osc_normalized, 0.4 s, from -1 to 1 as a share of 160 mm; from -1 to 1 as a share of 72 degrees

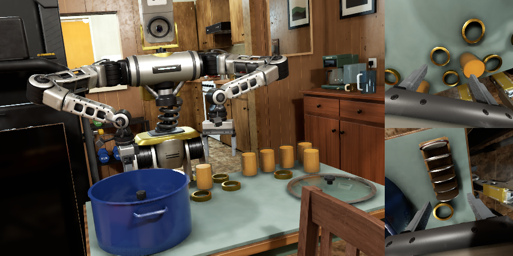R 275 -221 110, -9 0 -100, -100 -1 9, 78. L 330 116 150, -1 -1 -100, -57 -82 1, 91. Base. Camera 1526 -345 492, -94 28 -18, 30 95 -9

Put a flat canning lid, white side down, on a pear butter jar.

[0.000, 0.000, 0.000, 0.000, 0.000, 0.000, -0.42, 0.071, 0.135, -0.252, 0.001, 0.001, 0.533, -0.65, 0.000, 0.000, 0.000]
